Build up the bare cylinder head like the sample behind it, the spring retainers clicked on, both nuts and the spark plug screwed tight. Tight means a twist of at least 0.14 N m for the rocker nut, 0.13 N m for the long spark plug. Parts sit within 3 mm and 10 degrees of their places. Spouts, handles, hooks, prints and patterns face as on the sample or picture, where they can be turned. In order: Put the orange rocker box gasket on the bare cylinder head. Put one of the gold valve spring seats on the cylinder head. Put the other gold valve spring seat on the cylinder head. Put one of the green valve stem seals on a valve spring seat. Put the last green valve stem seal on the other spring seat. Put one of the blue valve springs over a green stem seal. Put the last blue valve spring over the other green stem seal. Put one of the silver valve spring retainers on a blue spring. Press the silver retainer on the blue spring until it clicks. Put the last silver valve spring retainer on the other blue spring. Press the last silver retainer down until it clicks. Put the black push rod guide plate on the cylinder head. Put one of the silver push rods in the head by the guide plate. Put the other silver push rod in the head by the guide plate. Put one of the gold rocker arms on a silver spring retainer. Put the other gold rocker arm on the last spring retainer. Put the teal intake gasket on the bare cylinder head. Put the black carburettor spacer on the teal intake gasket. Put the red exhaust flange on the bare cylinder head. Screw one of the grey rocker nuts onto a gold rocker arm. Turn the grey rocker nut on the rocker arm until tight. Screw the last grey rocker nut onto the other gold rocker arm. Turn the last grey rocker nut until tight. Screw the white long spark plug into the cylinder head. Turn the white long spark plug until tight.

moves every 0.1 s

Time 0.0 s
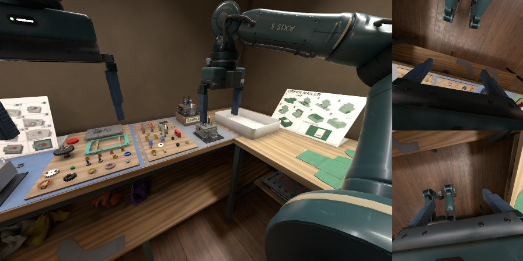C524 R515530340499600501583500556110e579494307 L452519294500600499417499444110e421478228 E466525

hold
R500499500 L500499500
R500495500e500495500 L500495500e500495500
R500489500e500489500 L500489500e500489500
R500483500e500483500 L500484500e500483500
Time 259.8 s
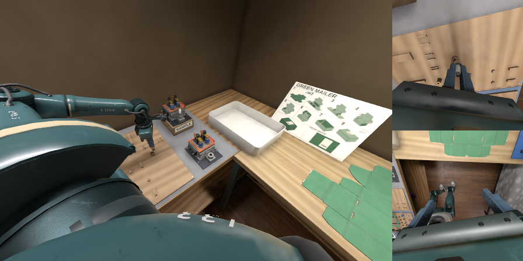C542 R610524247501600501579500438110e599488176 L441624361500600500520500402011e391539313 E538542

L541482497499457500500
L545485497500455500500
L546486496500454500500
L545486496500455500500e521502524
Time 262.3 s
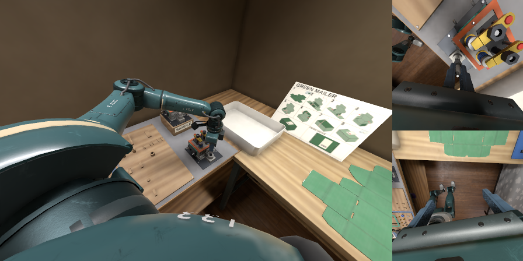C542 R610524247500600501579500438110e599488176 L516625354499600500531500595011e445548345 E538542

L500508500
L500508500
L500508500
L500506500500504500500
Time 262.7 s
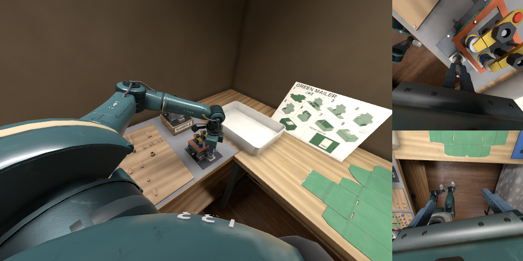C542 R610524247500600501579500438110e599488176 L516629354499600500531500595011e446550345 E538542

L500504500500524500500
L500501500500546500500
L500501500500558500500e502495501
L500501500500561500500
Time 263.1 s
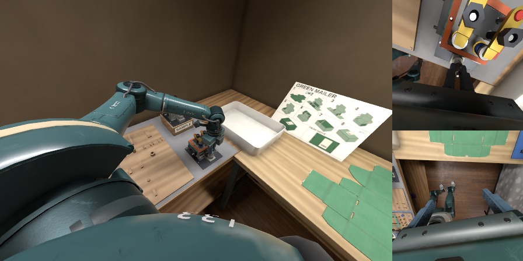C542 R610524247501600501579500438110e599488176 L516629354499600500568501573011e446549345 E538542

L500501500500561500500
L500501501500561500500
L500501501500561500500
L501501501500561500500e504495501
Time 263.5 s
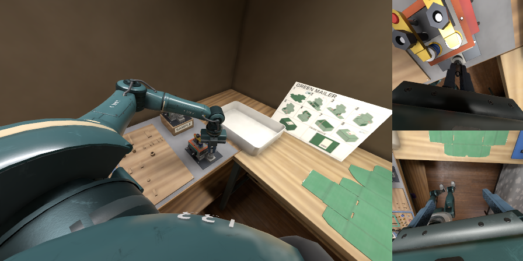C542 R610524247500600501579500438110e599488176 L516629354499600500599500484011e446548346 E538542

L501501501500561500500
L501501500500561500500
L501501500500562500500
L501501500500562500500
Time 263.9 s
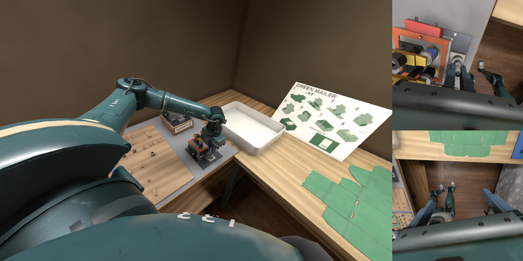C542 R610524247501600501579500438110e599488176 L516630354499600500550500414011e447547346 E538542

L501501500500561500500
L501501500500561500500e504495501
L501501500500561500500
L501501500500561500500
